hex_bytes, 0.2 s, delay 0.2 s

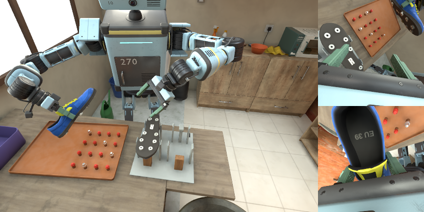R -396 529 598, 69 73 5, -54 46 71, 70. L -50 464 601, -68 74 -4, -53 -44 73, 106. Base. Camera 768, 1 62 78, 100 -1 0

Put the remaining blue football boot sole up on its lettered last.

70C7458E88C06E594E74782E84280374B91891D08A800800800
